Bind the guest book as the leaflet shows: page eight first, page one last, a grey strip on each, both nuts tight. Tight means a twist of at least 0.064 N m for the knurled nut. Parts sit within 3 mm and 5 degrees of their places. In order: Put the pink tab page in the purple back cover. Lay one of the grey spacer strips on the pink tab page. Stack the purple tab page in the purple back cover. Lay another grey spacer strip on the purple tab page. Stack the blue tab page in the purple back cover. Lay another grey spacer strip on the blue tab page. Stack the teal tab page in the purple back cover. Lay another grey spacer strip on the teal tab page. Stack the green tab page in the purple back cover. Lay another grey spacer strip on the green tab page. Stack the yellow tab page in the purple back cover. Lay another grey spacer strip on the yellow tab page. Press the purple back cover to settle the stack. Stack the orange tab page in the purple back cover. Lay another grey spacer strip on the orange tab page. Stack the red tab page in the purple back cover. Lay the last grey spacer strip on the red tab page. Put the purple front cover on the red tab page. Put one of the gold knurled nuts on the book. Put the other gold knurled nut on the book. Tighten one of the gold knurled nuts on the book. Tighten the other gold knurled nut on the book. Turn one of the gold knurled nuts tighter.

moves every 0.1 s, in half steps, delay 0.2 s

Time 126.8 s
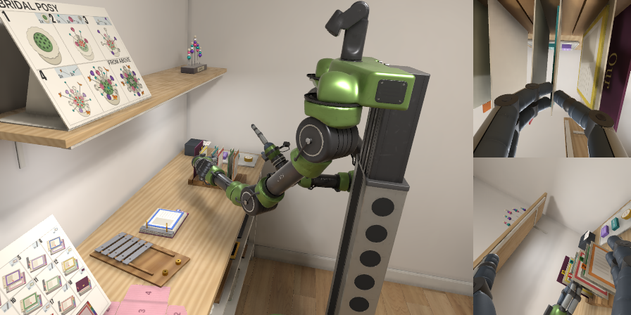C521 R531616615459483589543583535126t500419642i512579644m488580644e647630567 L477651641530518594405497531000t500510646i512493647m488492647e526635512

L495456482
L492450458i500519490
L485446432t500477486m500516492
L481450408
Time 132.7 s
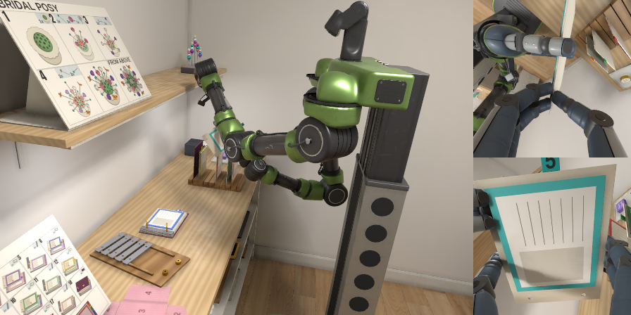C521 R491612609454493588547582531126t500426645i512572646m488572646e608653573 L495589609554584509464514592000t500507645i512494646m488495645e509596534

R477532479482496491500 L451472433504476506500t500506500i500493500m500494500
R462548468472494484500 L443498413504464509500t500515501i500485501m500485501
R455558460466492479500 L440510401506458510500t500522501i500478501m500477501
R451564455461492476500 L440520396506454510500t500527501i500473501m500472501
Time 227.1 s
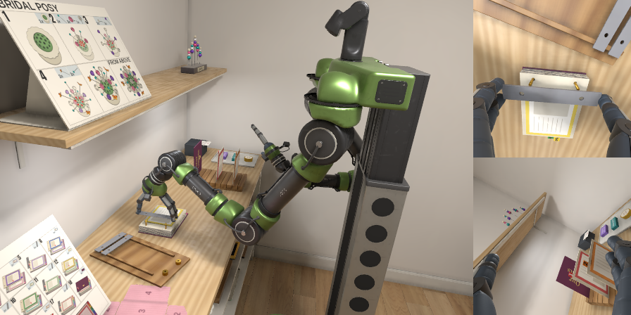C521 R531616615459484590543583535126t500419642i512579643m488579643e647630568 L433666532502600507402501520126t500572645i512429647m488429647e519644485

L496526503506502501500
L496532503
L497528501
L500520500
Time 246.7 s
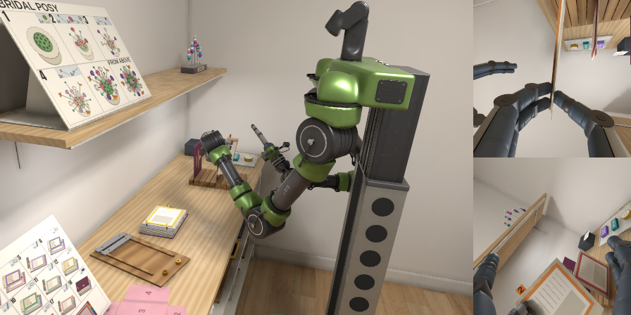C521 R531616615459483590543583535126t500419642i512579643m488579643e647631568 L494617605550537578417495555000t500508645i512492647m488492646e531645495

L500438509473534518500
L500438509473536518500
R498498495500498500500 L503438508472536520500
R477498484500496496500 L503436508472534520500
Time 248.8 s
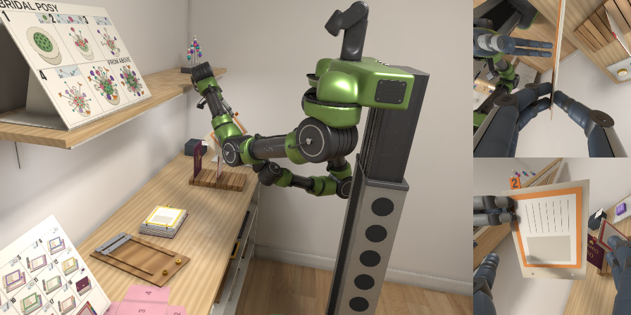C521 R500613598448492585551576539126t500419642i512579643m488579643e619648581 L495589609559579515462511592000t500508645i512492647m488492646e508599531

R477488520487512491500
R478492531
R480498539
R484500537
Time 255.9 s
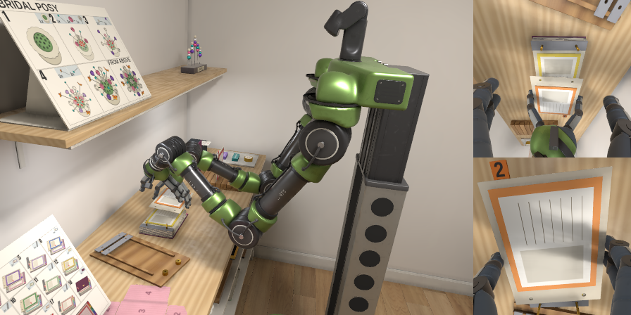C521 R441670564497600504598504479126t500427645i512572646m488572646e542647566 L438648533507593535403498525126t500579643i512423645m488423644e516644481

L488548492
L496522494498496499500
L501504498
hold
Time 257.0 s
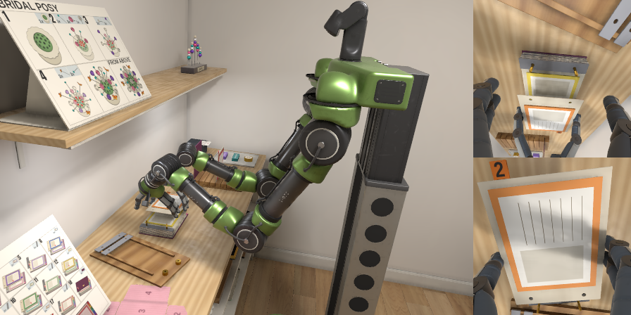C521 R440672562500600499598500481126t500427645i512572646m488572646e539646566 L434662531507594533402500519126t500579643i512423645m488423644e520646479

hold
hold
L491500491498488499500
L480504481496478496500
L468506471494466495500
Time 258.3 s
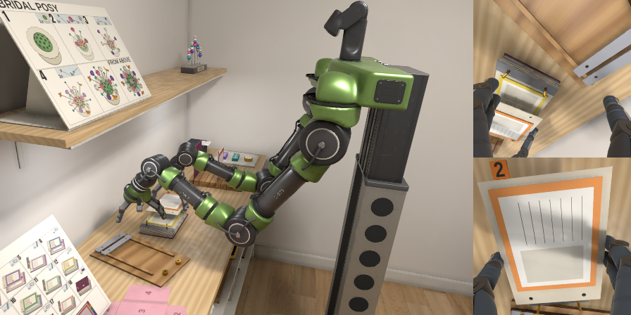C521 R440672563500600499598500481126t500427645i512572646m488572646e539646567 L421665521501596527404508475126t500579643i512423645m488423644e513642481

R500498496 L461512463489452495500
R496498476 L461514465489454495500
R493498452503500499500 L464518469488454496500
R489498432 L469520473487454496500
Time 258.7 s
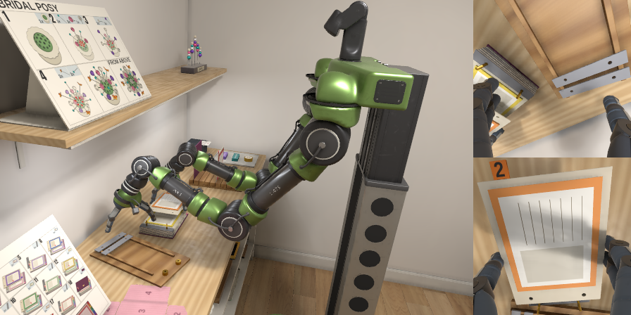C521 R440672562500600499598500481126t500427645i512572646m488572646e539646566 L414667514498598522415510449126t500579643i512423645m488423644e507638482

R489498428505500498500 L474526476486454497500
R490504439 L481526479486454497500
R495508457 L484522483485456499500
R496508476 L490514488487462500500
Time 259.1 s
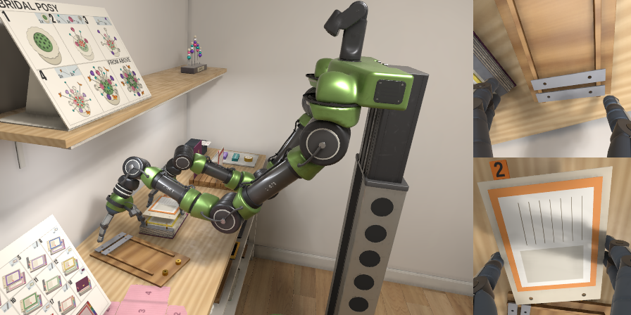C521 R438672553500600500598500481126t500427645i512572646m488572646e536644563 L408671509496599514432508427126t500579643i512423645m488423644e501633484

L493506492488470501500
L498502495492482503500
hold
hold
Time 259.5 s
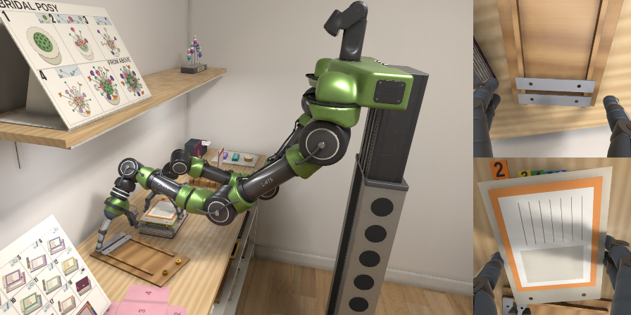C521 R437674547501600502598500481126t500427645i512572646m488572646e535643560 L405674507495600505451502413126t500579643i512423645m488423644e497628487

L502498501500500500500
hold
hold
R504500502
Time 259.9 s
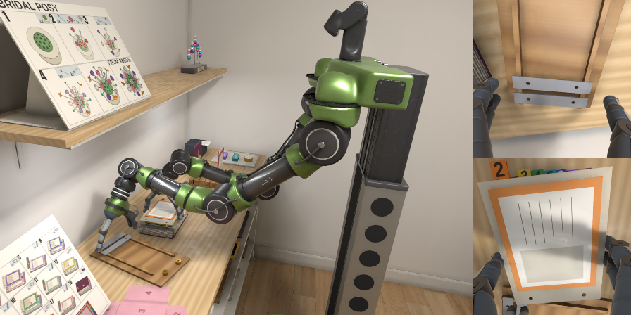C521 R437674547501600501598500481126t500427645i512572646m488572646e535643560 L405675506494600503454500411126t500579643i512423645m488423644e497627488

R504502502502500501500
R504504502
R502508501
R502510501
R502512501
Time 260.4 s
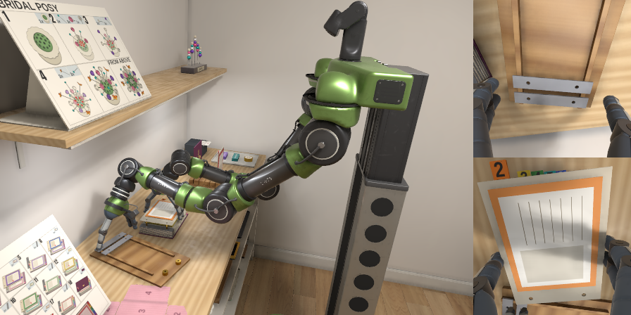C521 R437674548500600502598500481126t500427645i512572646m488572646e535643560 L405675506494600503454500411126t500579643i512423645m488423644e497627488

hold
hold
hold
hold
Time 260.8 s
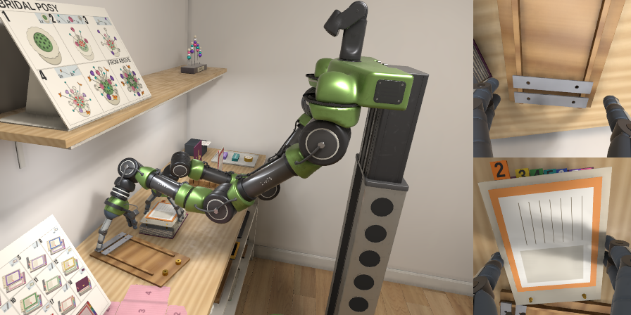C521 R437676548500600502598500481126t500427645i512572646m488572646e536644560 L405675506494600503454500411126t500579643i512423645m488423644e497627488

R503506499 L503512499
R503514499 L503524499
R503520499 L504534497498500499500
R502518501 L501532498
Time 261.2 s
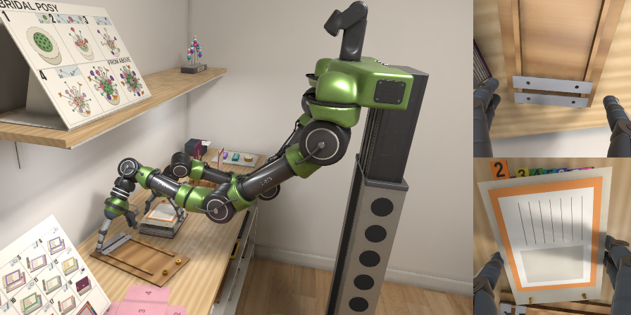C521 R437677548500600502598500481126t500427645i512572646m488572646e536644560 L405675506494600503454500411126t500579643i512423645m488423644e497627488

L501526498
R502504501 L503520499
L503512499
Rm500490503
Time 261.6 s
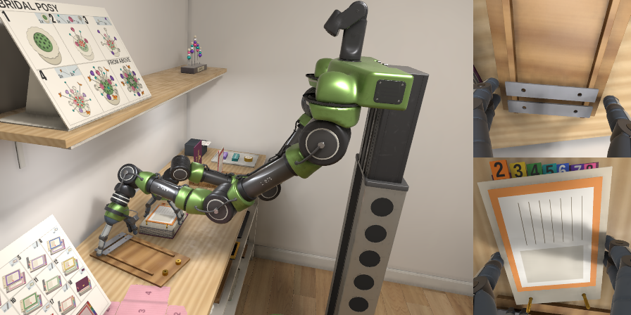C521 R437680548500600502598500481126t500427645i512572646m488572646e537644561 L405681506494600502454499411126t500579643i512423645m488423644e496627488

hold
hold
Rt500506502i500497501m500492502 Lt500497502i500503502m500503502
Rt500502501i500499501m500498501 Lt500490502i500510502m500510502
Rt500499500i500501500m500501500 Lt500497501i500503501m500502501
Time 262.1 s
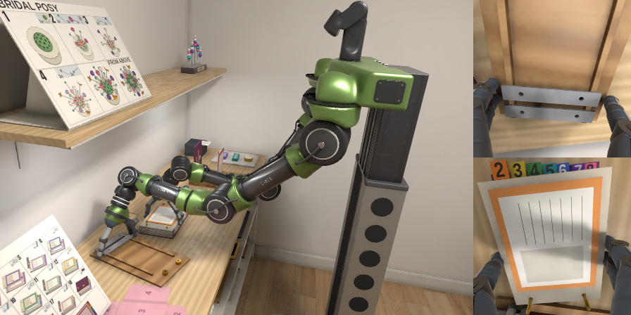C521 R437680548500600502598500481126t500427645i512572646m488572646e537644561 L405683506494600502454499411126t500579643i512423645m488423644e497627488

Rt500498500i500502500m500502500 Lt500499501i500501501m500501501
Rt500497500i500503500m500503500 Lt500496502i500502501m500503501
Rt500496499i500504499m500504499 Lt500492503i500507502m500508502
Rt500495497i500505497m500505497 Lt500489503i500509502m500509502
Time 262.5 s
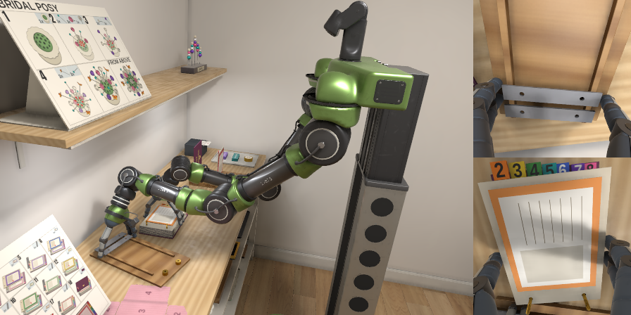C521 R437680548500600502598500481126t500425645i512574646m488574646e537644561 L405683506494600502454499411126t500575645i512426646m488426646e497627488

Rt500496498m500504498
hold
Rt500499500
R503494499
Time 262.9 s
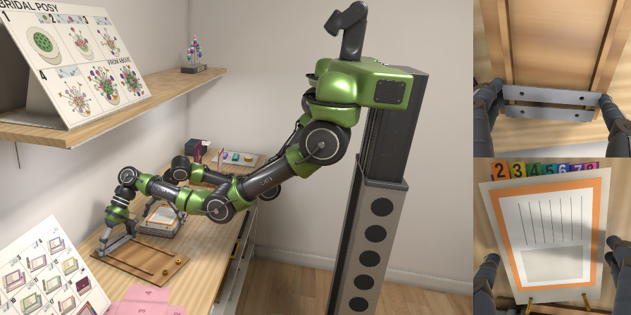C521 R437680548500600502598500481126t500419642i512579644m488579644e537644561 L405682506494600502454499411126t500572646i512429646m488429646e497627488

R503468499
R504440502
R514420512504502506500i500500501
R530420526510502512500
R556436545516504521500
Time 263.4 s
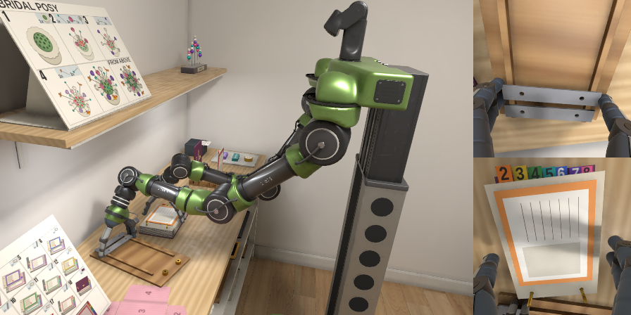C521 R437676548500600502598500481126t500419643i512580643m488580643e536644560 L405682506494600502454499411126t500572646i512429646m488429646e497627488

R576450562524504528500i500499500 L502494501
R592464575529504532500 L502476501
R598468578532506534500 L504456502
R598470578533506532500 L509452504503508499500
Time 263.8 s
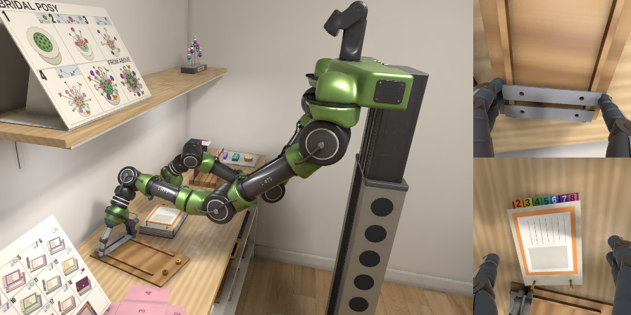C521 R444665554490599510597512479126t500419643i512580644m488580643e544648562 L405682506494600502454499411126t500572646i512429646m488429646e497627488

R597468575533506532500 L513460509504516497500
R595466570534508530500 L520472510506530496500
R592466566535508529500 L521474511508538497500
R588462561537510529500 L525470512510546498500
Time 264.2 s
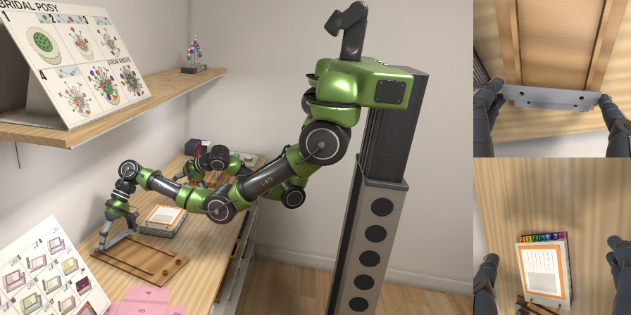C521 R460659568472592528592534481126t500419643i512579643m488580643e566655566 L406676507495600504451501413126t500572646i512429646m488429646e497628488

R584460560538510528500 L527462518509548500500
R583458557538510528500 L531460527506548501500
R582458556536510527500 L536464536505548503500
R582456556538510528500 L540474545503548504500
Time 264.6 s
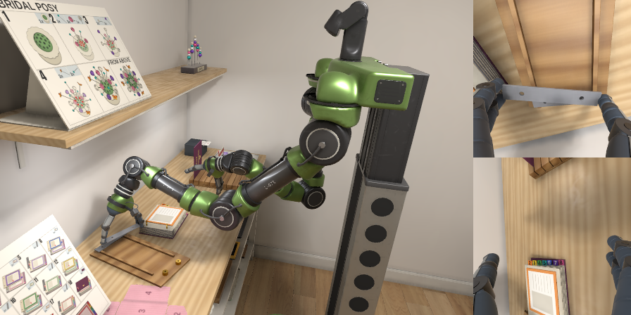C521 R474652579459578547583553485126t500419643i512579643m488580643e587656572 L409671509498600509432505427126t500572646i512429646m488429646e501632485

R582454556539510526500 L543484548502548505500
R582452554539512526500 L544492546500548504500
R582450554539512526500 L545498545498548504500
R582450554539512526500 L543502539496550503500
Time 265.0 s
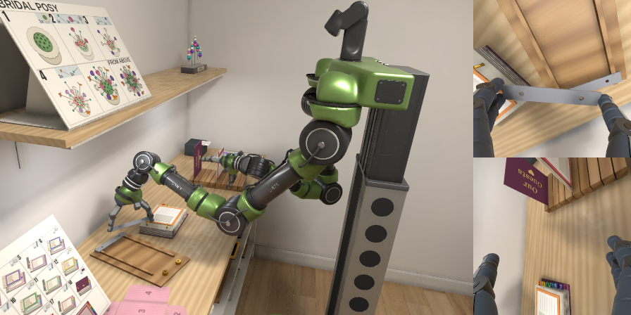C521 R488645589451559565573568494126t500419643i512579643m488580643e605653578 L415666516499599512414505450126t500572646i512429646m488429646e507637486

R582448554539512524500 L543504535497548501500
R585446553539512524500 L543502530497548501500
R586446552539512524500 L544500529497548501500
R587446550539512524500 L543498526498548504500
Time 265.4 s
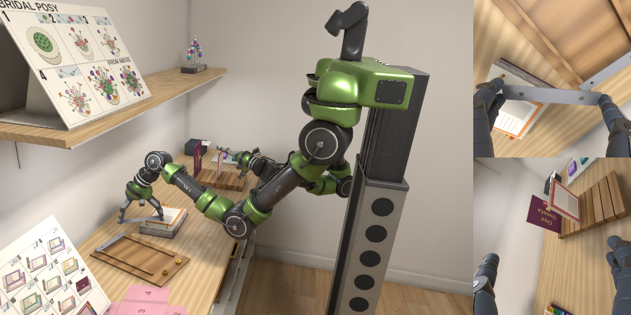C521 R502636599449535578562578505126t500419643i512579643m488580643e621647584 L423666523500599510403503476126t500572646i512429646m488429646e512640486

R588444548539512524500 L544498524498546504500
R588442544539512524500 L538496519498540504500
R585444540538514523500 L529498514498532504500
R574452530533512519500 L516498508499520502500
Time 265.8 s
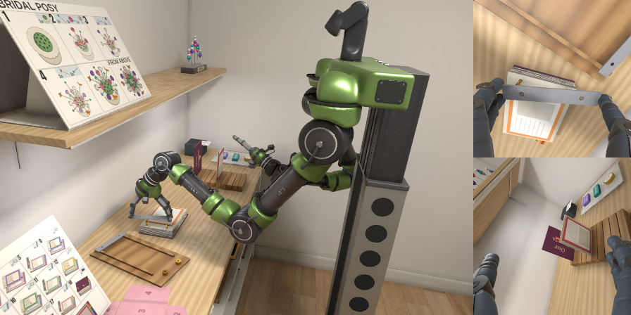C521 R516626608451510587552583520126t500419643i512579643m488580643e636638583 L430666528501600508400501504126t500572646i512429646m488429646e517643485

R558462522526510515500
R537476512516506508500
hold
R506494501
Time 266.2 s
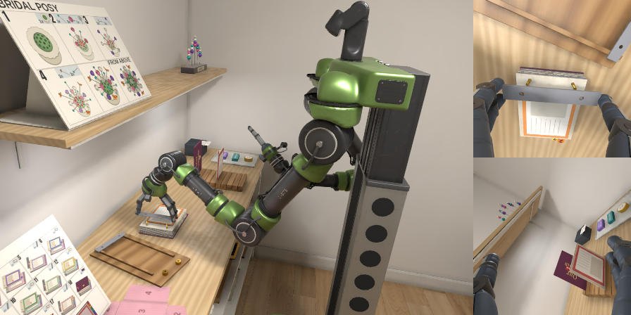C521 R529617614457487589544584533126t500419643i512579643m488580643e647631570 L434666530501600507402500519126t500572646i512429646m488429646e520644485

L503498499
hold
hold
hold
R502500496
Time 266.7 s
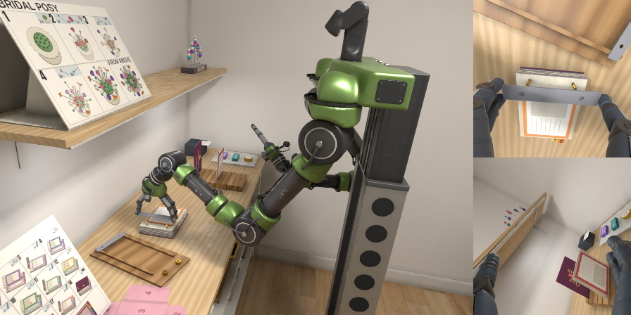C521 R531616615459484590543583535126t500419643i512579643m488580643e647630567 L434666530501600507402500519126t500572646i512429646m488429646e519644484

L502500496
hold
hold
hold
L504512502502500501500
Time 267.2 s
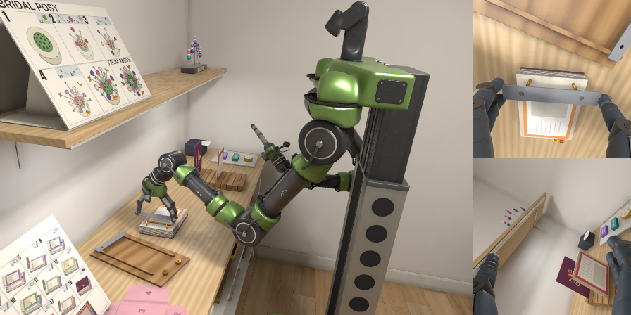C521 R531616615459484590543583535126t500419643i512579643m488580643e647630567 L434666530502600507402500519126t500572646i512429646m488429646e520644484

L502526505504502502500
L504532506
L501526503
L503518499502500501500t500493502i500508502m500508502
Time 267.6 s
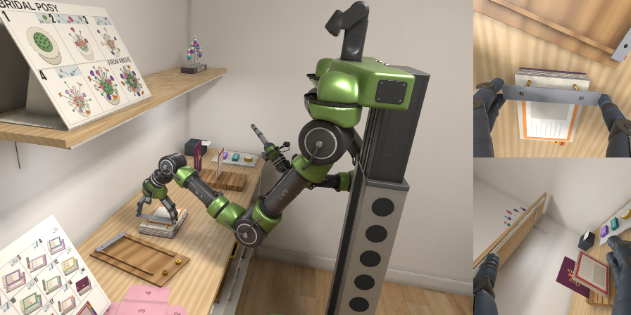C521 R531616615459484590543583535126t500419643i512579643m488580643e648630567 L434669531501600508402500519126t500572646i512429646m488429646e520645484

L503516499
L503516499
L501514498
L501508498
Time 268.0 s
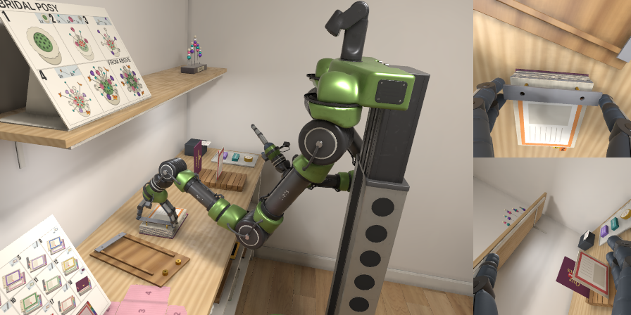C521 R531616615459484590543583535126t500419643i512579643m488580643e647630567 L434673531501600509402499519126t500573645i512430647m488430647e522646483

L501504498
hold
hold
hold
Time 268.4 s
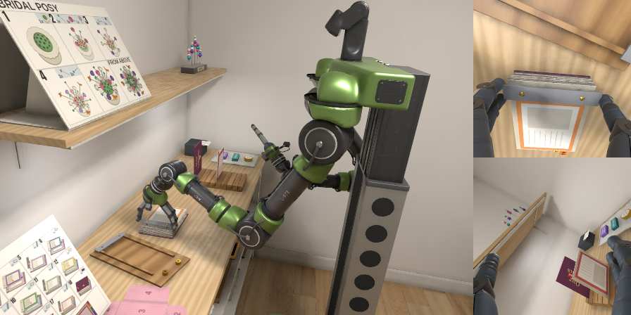C521 R531616615459484590543583535126t500419643i512579643m488580643e647630567 L434674531501600509402499519126t500573645i512430646m488430647e522646483

L501502498
L501506498
hold
L500504500
L502502501
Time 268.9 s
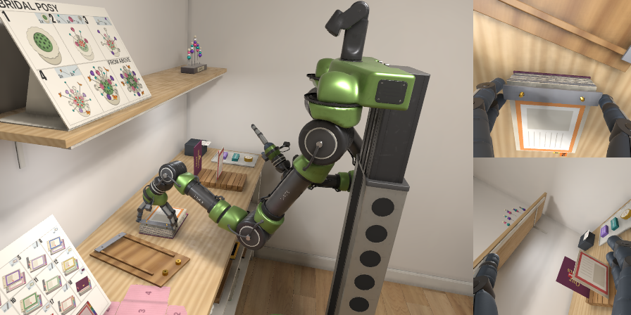C521 R531616615459484590543583535126t500419643i512579643m488580643e647630567 L434675531501600509402499519126t500573645i512430646m488430647e522646483

L502502501
L503502499
hold
L502500496
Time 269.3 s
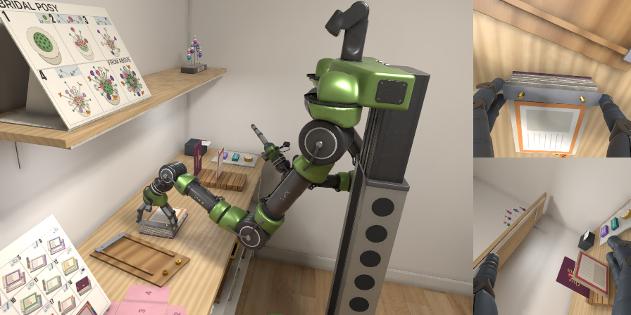C521 R531616615459484590543583535126t500419643i512579643m488580643e647630567 L434676531501600509402499519126t500573645i512430646m488430646e523646483

L502502496
L501506498
L501510498
hold
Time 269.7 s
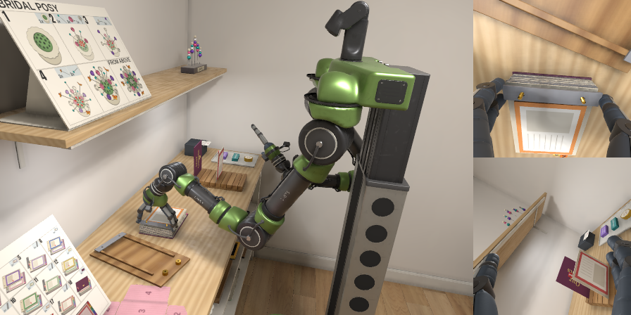C521 R531616615459484590543583535126t500419643i512579643m488580643e647630567 L434676531501600509402499519126t500573645i512430646m488430646e523646483

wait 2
Lt500493502i500505502m500505502
Lt500498501i500502501m500502501
Lt500501500i500499500m500499500
Lt500502500i500498500m500498500
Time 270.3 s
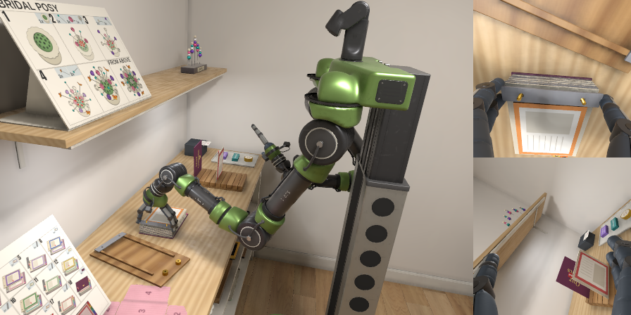C521 R531616615459484590543583535126t500419643i512579643m488580643e647630567 L434677531500600509402499519126t500573645i512429646m488429646e523647482

Lt500503500i500497500m500497500
Lt500504499i500496499m500496499
Lt500504498i500496498m500496498
Lt500502499i500497499
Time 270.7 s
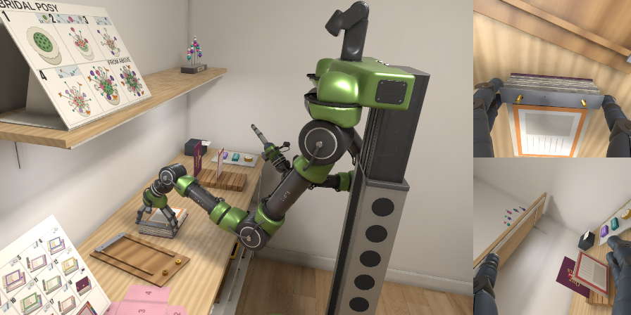C521 R531616615459484590543583535126t500419643i512579643m488580643e647630567 L434677531501600509402499519126t500576645i512426646m488426646e523647482

Lm500498499
hold
Lt500499500
L503492499
L503484499
L502474501
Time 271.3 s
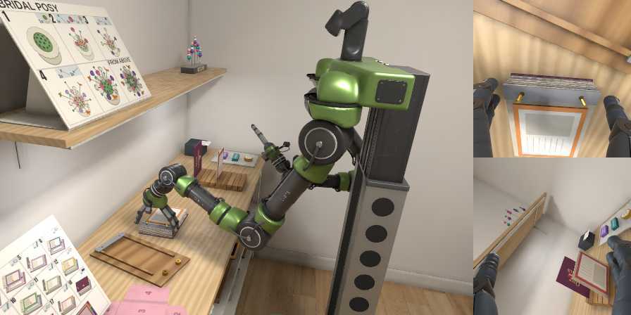C521 R531616615459484590543583535126t500419643i512579643m488580643e647630567 L434678531501600509402499519126t500579643i512422645m488422644e523647482

L500468500
L500474500
hold
hold
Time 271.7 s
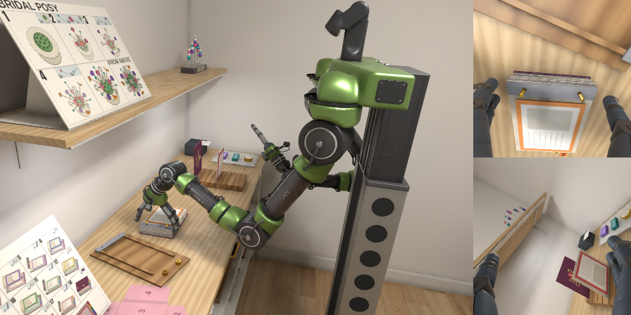C521 R531616615459484590543583535126t500419643i512579643m488580643e647630567 L434674531501600509402499519126t500579643i512422645m488422644e522646483

hold
L503480499t500498502i500506502m500503502
L503462499t500490502i500514502m500511502
L504448502503500499500t500489502m500512502
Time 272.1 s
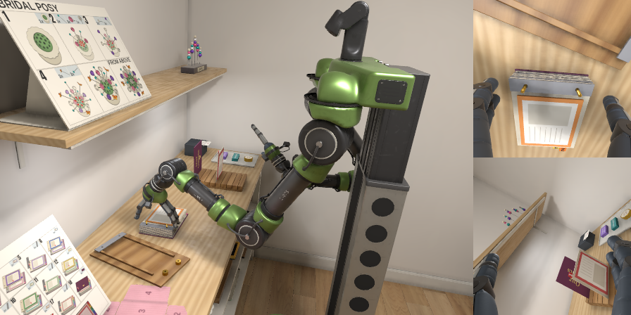C521 R531616615459484590543583535126t500419643i512579643m488580643e647630567 L434673531501600509402499519126t500579643i512422645m488422644e522646483

L507450508505500498500t500489501i500512500m500511501
L511454519508500497500t500488500i500511500m500512500
L515462528513502497500t500489500i500511500m500512500
L521470539518504495500t500489500i500512500m500512500
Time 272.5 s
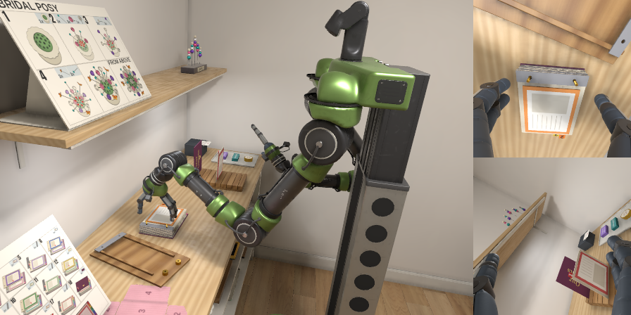C521 R531616615459484590543583535126t500419643i512579643m488580643e647630567 L434665532501599511402499519112t500566646i512438647m488435647e520645484

L524478546522504495500t500489500i500512500m500512500
L527486554525504495500t500489500i500512500m500512500
L530490557527504495500t500489500i500512500m500512500
L531494560528504494500t500489500i500512500m500512500
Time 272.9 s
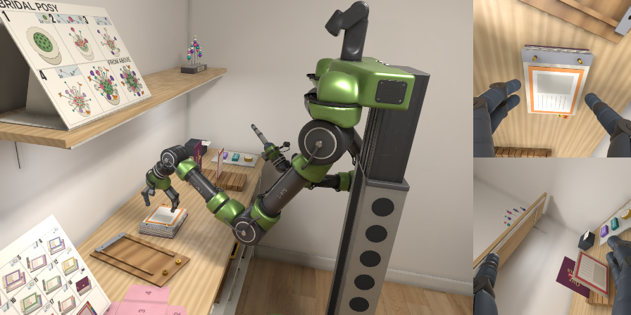C521 R531616615459484590543583535126t500419643i512579643m488580643e648630567 L437660539504598521402499521083t500552646i512452647m488450647e519644485

L531496560528502494500t500489500i500512500m500512500
L531498560528502494500t500488500i500512500m500512500
L532498561530504495500t500488500i500512500m500512500
L532498561530504495500t500488500i500512500m500512500
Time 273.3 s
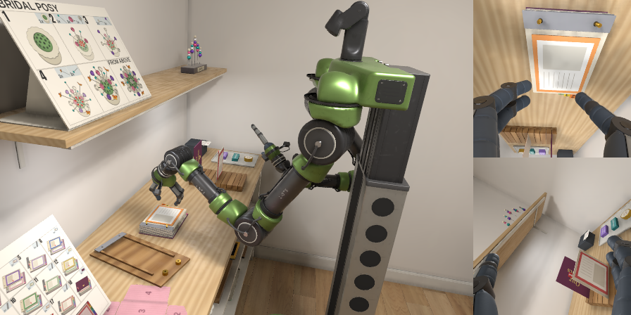C521 R531616615459484590543583535126t500419643i512579643m488580643e647630567 L442659549508593535403499523056t500539646i512466647m488465647e521645485

L532498561530504495500t500487500i500507500m500512500
L532498561528504494500t500494500i500506500m500505500
L532498561529504492500t500494500i500504500m500505500
L532498561529504492500t500494498i500506499m500505499
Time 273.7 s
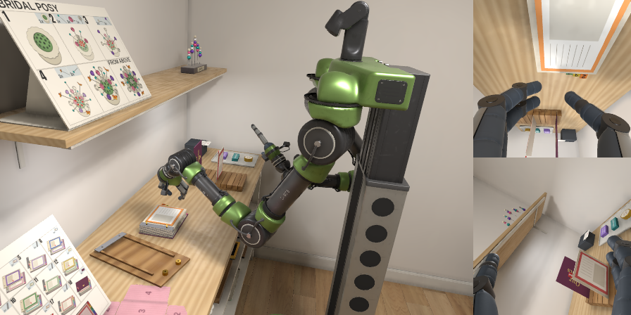C521 R531616615459484590543583535126t500419643i512579643m488580643e647630567 L448659560512586550403499525028t500524646i512478647m488478647e524646485

L532498561528502494500t500497500i500502500m500502500
L532498561528502494500t500499500m500501500
L534498562528504494500
L534498562530504495500
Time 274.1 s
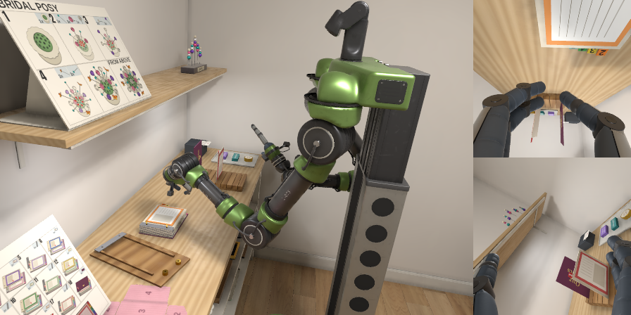C521 R531616615459484590543583535126t500419643i512579643m488580643e647630567 L453659572516576563404499526019t500519645i512483647m488482646e526647485

L534498562530504495500
L533498563528502494500
L534496562529502492500
L534498562529502492500
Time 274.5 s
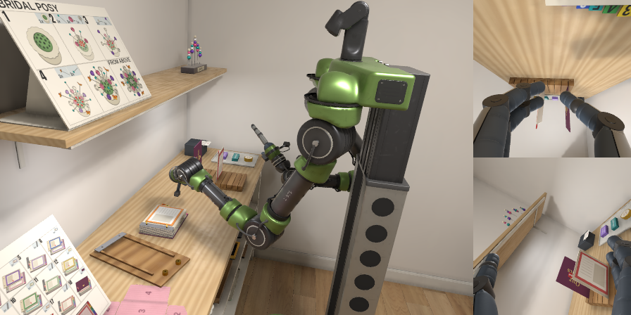C521 R531616615459484590543583535126t500419643i512579643m488580643e647630567 L458658583520564574404497528020t500519646i512482647m488482647e529648486

L536496563529502492500
L536496563528502494500
L537496565528502494500
L539496566528502494500
